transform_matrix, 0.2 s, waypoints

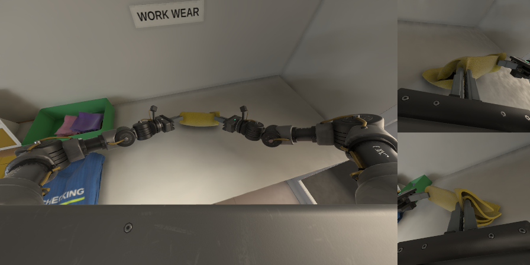R 597 -102 107, 62 73 -29, 66 -68 -32, 4. L 596 102 109, 61 -73 -29, -66 -68 31, 4. Base. Head 0 56. Camera 121 0 668, 56 0 -83, 0 -100 0
right matrix: 0.428 0.661 0.616 0.597 -0.003 -0.681 0.733 -0.102 0.904 -0.316 -0.289 0.107; gripper: 0.004
left matrix: 0.428 -0.663 0.614 0.596 -0.002 -0.680 -0.733 0.102 0.904 0.313 -0.293 0.109; gripper: 0.004
base: 0.000 0.000 0.000
head: -0.001 0.977

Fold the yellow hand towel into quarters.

right matrix: 0.550 0.611 0.570 0.589 -0.003 -0.680 0.733 -0.103 0.835 -0.405 -0.372 0.102; gripper: 0.000
left matrix: 0.550 -0.613 0.567 0.588 -0.002 -0.680 -0.733 0.103 0.835 0.402 -0.375 0.103; gripper: 0.000
base: 0.000 0.000 0.001
